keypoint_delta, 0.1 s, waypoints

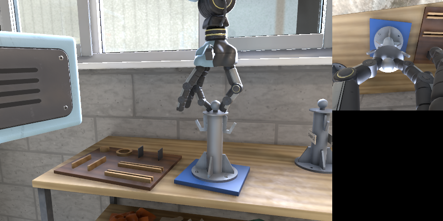R 138 119 732, 1 100 -2, -92 1 40, 18, tips 0 -22 175, 30 95 176, 0 20 177, -30 97 176. Camera 340, 0 18 98, 100 2 0

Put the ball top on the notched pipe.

R500500500487500506513500495t500513495i500499500m500479491r500500500
